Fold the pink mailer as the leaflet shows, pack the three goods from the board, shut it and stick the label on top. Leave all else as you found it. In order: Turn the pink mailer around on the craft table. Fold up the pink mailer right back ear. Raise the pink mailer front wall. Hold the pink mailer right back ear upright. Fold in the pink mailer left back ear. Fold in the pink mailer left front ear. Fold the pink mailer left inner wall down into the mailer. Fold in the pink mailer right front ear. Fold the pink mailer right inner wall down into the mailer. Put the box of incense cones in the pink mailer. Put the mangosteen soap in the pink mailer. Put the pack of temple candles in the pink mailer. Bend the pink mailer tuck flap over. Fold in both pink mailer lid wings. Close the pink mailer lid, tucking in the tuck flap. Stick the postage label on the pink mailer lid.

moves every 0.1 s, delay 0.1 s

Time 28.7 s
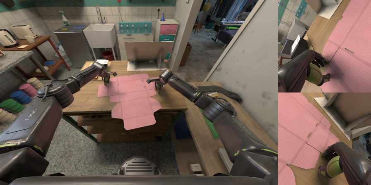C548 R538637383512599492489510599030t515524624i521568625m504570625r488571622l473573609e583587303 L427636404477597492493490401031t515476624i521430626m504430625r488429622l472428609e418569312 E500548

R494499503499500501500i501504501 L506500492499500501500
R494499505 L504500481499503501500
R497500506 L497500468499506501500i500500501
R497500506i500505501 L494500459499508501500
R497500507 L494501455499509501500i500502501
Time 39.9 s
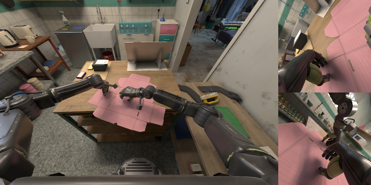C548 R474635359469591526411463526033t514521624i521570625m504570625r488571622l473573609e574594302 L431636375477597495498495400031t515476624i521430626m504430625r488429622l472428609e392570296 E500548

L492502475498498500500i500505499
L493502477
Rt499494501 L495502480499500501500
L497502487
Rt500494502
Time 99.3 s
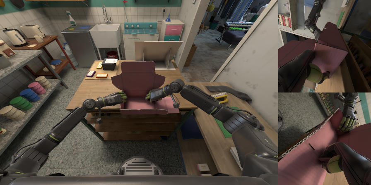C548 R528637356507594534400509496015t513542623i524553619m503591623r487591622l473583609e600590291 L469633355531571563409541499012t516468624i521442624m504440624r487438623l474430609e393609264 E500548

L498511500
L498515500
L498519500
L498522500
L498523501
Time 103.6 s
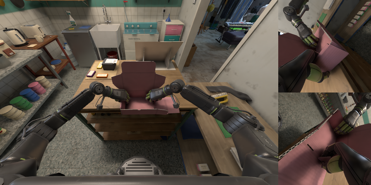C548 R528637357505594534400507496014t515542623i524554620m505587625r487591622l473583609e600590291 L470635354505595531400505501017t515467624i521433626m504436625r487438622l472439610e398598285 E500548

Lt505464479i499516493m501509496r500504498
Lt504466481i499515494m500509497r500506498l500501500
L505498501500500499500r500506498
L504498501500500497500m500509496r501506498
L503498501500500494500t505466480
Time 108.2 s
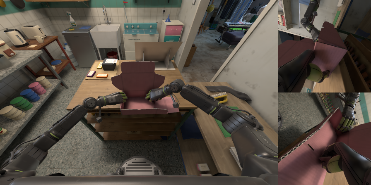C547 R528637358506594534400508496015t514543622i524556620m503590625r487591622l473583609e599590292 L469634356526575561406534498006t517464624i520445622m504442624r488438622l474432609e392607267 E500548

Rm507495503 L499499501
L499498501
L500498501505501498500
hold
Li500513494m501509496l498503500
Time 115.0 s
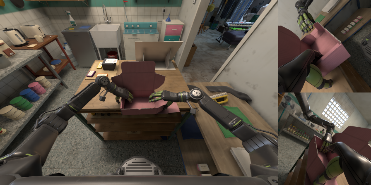C548 R528624340445584504418446517096t516486623i521604625m504607625r487607622l472604602e611595272 L471636353500600507400499501067t515494624i521412625m504412625r487411621l473409609e406596294 E500548

R483499512499495499500
R481499509499495500500t498503501
R480499505499495500500
R479500501499495500500t499504501
R479500498499495500500
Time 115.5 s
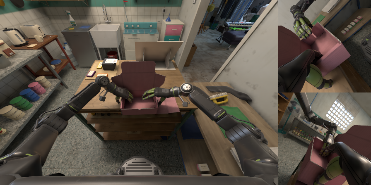C548 R518624344446584497416447510096t514486622i521604625m504607625r487607622l472604602e602597282 L471636353500600507400500501067t515494624i521412625m504412625r487411621l473409609e406596294 E500548

R480500496499496500500t500504501e491500510
R482500493499497501500
R483499490499497501500
R485500486498497501500
R488498485499498502500
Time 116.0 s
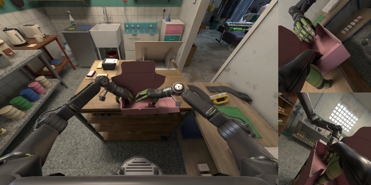C548 R507624340446584491416446505096t514488623i521604625m504607625r487607622l472604602e597598287 L471636353500600507400500501067t515494624i521412625m504412625r487411621l473409609e406596294 E500548

R496486494500500503500
R504472504501501504500t502503500
R509466508502502505500t502502500
R512467508502503505500t502502500
R521472505502504505500t502501500e515491493
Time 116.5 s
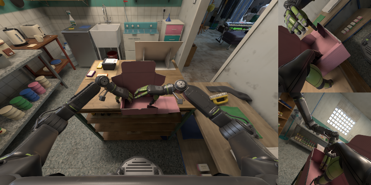C548 R507614339441581492419442505096t514491623i521604625m504607625r487607622l472604602e598597286 L471636353500600507400500501067t515494624i521411625m504412625r487411621l473409609e406596294 E500548

R530478501503505505500t501499500e522492484
R542485497504507506500t500496500e527494473
R550491494504508506500t499496500e530495464
R553497494503508506500e527495463 Li499491499
R552502495503507506500
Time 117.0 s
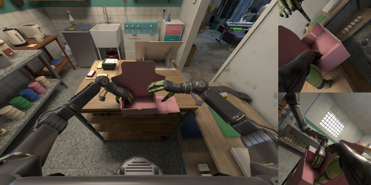C548 R527603340433574506427433510096t515488623i521604625m504607625r487607622l472604602e611593275 L471636353500600507400500501067t515494624i521411625m504412625r487411621l473409609e406596294 E500548

R550509496503505506500
R549516498502503506500
R548523500502502506500
R546528501502501507500
R545532501501500507500e485521498
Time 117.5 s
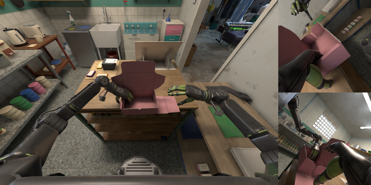C548 R554610338426565516436424512096t515488623i521604625m504607625r487607622l472604602e618593259 L471636353500600507400500501067t515494624i521412625m504412625r487411621l473409609e406596294 E500548

R541531501501499506500e482522504
R524521500500499504500
R507508501 Li500490499
hold
Li500489500
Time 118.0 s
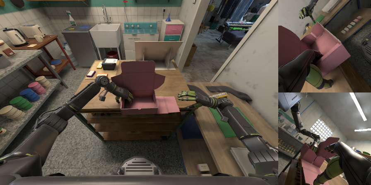C548 R568620338420558516443419511096t515488623i521604625m504607625r487607622l472604602e612601260 L471636353499600507400499501067t515494624i521412625m504412625r487411621l473409609e406596294 E500548

hold
Li500490500
R500501501
hold
R500501501
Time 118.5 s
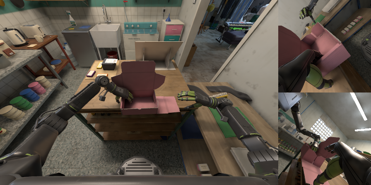C548 R568620338421559516442419511096t515488623i521604625m504607625r487607622l472604602e612601260 L471636353500600507400500501067t515494624i521412626m504412625r487411621l473409609e406596294 E500548

hold
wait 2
R509511501500500502500t500511501i500488500m500488500r500488500l501491504 Li500489498
R518523502500499503500
R521527502500499503500t500513501i500488500m500488500r500490499l501493504 L501512499
R520527502500499503500t500512500i500489500m500488500r500490499l500493503 Li500490499
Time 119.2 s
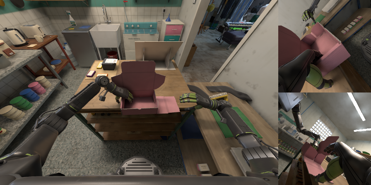C548 R573627338419556515445417510082t515498624i521593625m504596625r487596622l472596606e610602263 L471636353499600507400499501067t515494624i521412625m504412625r487411621l473409609e406596294 E500548

R514526502500499503500t500512500i500494500m500488500r500489500l500489503
R505524501t500505500i500495500m500495500r500495500
R492519500t500504500i500497500m500495500r500495500
R480514500t500510500i500494500m500498500r500497500l500499500
R471508499t500502500i500498500
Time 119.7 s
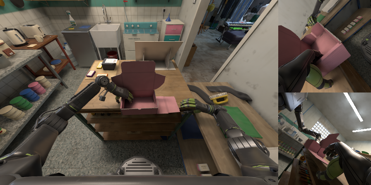C548 R575639338416553515448415510060t515509624i521584625m504585625r487586622l473585609e602604272 L471636353499600507400499501067t515494624i521412625m504412625r487411621l473409609e406596294 E500548

R465502499t500513499i500493500m500496500e498510483 Li499490500
R463499499t500496500i500502500m500499500e498509484
R465497498e497509486
R479488499t500493500e502504488
R494478500e509497491
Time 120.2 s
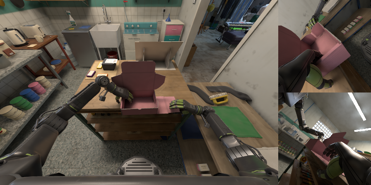C548 R557640338417554514447416510055t515512624i521582625m504582625r487584622l472585609e600610265 L471636353500600507400499501067t515494624i521412626m504412625r487411621l473409609e406596294 E500548

R500476500
R498478500500500500500
R495482501500500499500
R492486501500500498500
R488491501499501496500
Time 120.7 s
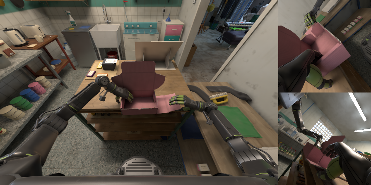C548 R554628338418555515446416510057t515510624i521583625m504582625r487584622l472585609e605608261 L471636353500600507400499501067t515494624i521412626m504412625r487411621l473409609e406596294 E500548

R485493502499501494500
R485493502499501493500
R487492502498502493500
R488490502498503491500
R487487502498504489500
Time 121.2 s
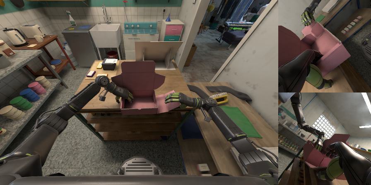C548 R548624339426565515436424514058t515510624i521583625m504582625r487584622l472585609e607606260 L471636353500600507400499501067t515494624i521412626m504412625r487411621l473409609e406596294 E500548

R486486503497504488500t500502501e515483502
R485487503497504488500e514481505
R484488503497506488500t500504501 Li500489499
R483488503496507488500
R481489503496508488500t500505500
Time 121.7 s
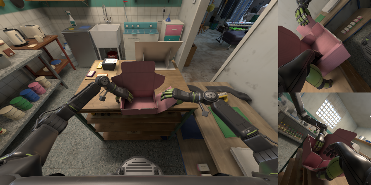C548 R541618340444581517422442524059t515508625i521583625m504582625r487584622l472585609e615597261 L471636353499600507400499501067t515494624i521412626m504412625r487411621l473409609e406596294 E500548

R482491503496508490500
R488495502498505494500t500505499
hold
hold
hold
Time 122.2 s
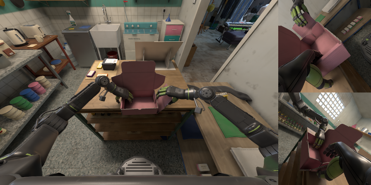C548 R536615341457588518418453533056t515512624i521583625m504582625r487584622l472585609e618590265 L471636353500600507400499501067t515494624i521412626m504412625r487411621l473409609e406596294 E500548

R508497505499510500500t500497500i500505500m500506500r500505500l500505500 Li500490498
R515493509499520499500t500482500i500517500m500518500r500517500l500512497
R516493510499524499500t500473498i500522499m500523500r500522500l500516494
R514493509499525499500t501473495l500511495
R511493508500524501500t501482494l500508496e503501488 Li499490500
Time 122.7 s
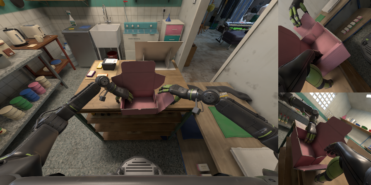C548 R542613345465589528430455556096t515491624i521602625m504602626r487602622l472599605e622584261 L471637353499600507400499501067t515494624i521411624m504412625r487411621l473409609e406596294 E500548

R509494506502524502500t501492496e492525484
R509495506503524502500t501498499r500501500e480545482 Li499491500m500499500
R511495506504527502500t501502501e468555482
R514496505505532502500t501504502e457559483
R516497504504536501500t501506503e447557488 Li500491500
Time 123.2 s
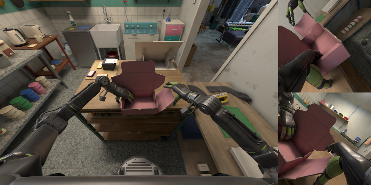C548 R547609348479586547465449579096t516480619i521606624m504606625r487607622l472604602e615599253 L471636353499600507400499501068t515494624i521411625m504412625r487411621l473409609e406596294 E500548

R515501502500538500500t500506503e439551499
R513507501496538500500t500506502e436541510
R510514501492535501500t500504501e442529517 Li500491500
R507519501489529501500
R499522502489517502500t501501500
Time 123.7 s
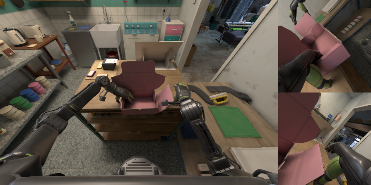C548 R556612349511588546522453585096t515488623i521606624m504606625r487607622l472604602e586623254 L471636354499600507400499501068t515494624i521412625m504412625r487411621l473409609e406596294 E500548

R492524503491507502500
R488523503493502501500
R484520503494500501500t501501501
R483511502t501502501
R484503500498499500500
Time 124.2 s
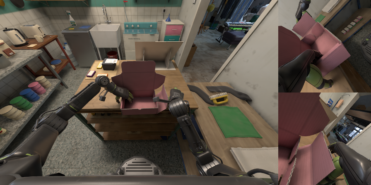C548 R550622349512594533532465588096t516489623i521606624m504606625r487607622l472604602e574626258 L471636353500600507400500501068t515494624i521412626m504412625r487411621l473409609e406596294 E500548

R483499500499496500500
R482498501500495500500
R482496501500495500500t500500499
R483495500500495499500t500499499
R484493500500494500500
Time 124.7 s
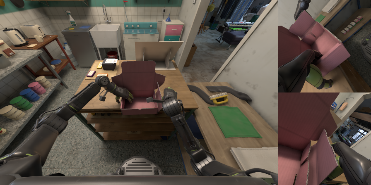C548 R540621349509594533526466591096t515492624i521606624m504606625r487607622l472604602e569627261 L471636353500600507400500501068t515494624i521411626m504412625r487411621l473409609e406596294 E500548

R486492498501493500500t501498499 Li500492499
R494491487503489500500t502500500e516499493
R502491477505487499500e529499480
R503493474505489499500t502501500
R500497476505494500500
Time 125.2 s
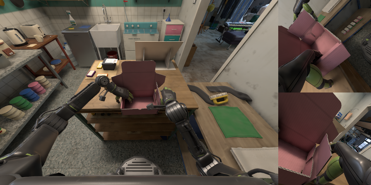C548 R536616342504592539508461592096t515492623i521606624m504606625r487607622l472604602e574626258 L471636353500600507400500501068t515494624i521411625m504412625r487411621l473409609e406596294 E500548

R496500480505500500500t500498500
R494502485505506500500t499496500
R489503491504514500500
R486503497504519500500t499497500e463508501
R488502501503515499500e475503509
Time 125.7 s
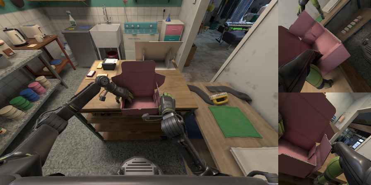C548 R532617334509588546518453586096t516489623i521606624m504606625r487607622l472604602e571629247 L471636354500600507400499501068t515494624i521411625m504412625r487411621l473409609e406596294 E500548

R492501504502509499500i501500500e488500512 Li500493500
R496502508e497499513
R498501512501500500500e503498514
R498501512501498499500e505497511 Li500494500
R498501510500495500500
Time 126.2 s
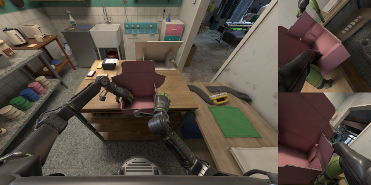C548 R529617337515586549527449582096t515487623i521605625m504606625r487607622l472604602e565629253 L472636353500600507400500501068t515494624i521412625m504412625r487411621l473409609e406596294 E500548

R496501506499487500500
R495501504498482500500i500502499
R496503504496483501500
R497504504493487501500
R497505505488491501500
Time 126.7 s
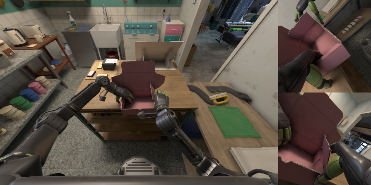C548 R525619340503588547506453588096t515487623i521604625m504606625r487607622l472604602e574627255 L472636354500600507400500501067t515494624i521412625m504412625r487411621l473409609e406596294 E500548

R498507506485492500500i501503499
R499507505486488499500
R500507504489484498500
R503506501495482495500i502503499
R504504497500481493500
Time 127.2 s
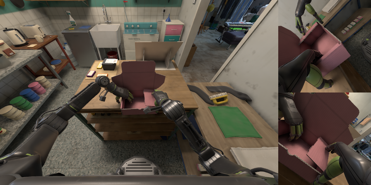C548 R524621341497596528484472595096t515487623i520606624m504607625r487607622l472604602e578623264 L472636354500600507400500501067t515494624i521412625m504412625r487411621l473409609e406596294 E500548

R504504495502481492500i502501500e531487499
R504504495502483493500m501497501
R503503497501490496500i501497501
Rm501496501
Ri500496502m501496501
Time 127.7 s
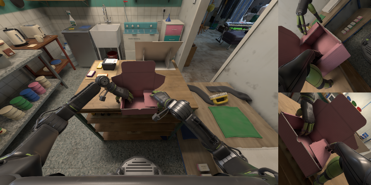C548 R526621340500595531457471586096t515487623i522609623m504608625r487607622l472604602e591617264 L471636353500600507400500501067t515494624i521412625m504412625r487411621l473409609e406596294 E500548

Ri500496502m501496501
R502502500499498499500t500507501i500486502m501490500r500493500l500495503
R505503501498489500500t500512501i500486502m500486500r500488500l500491505
R508503503498481501500t500516501i500485501m500488500r500489500
R510502504498477502500t500514500i500486500m500487500r500489500l500491504
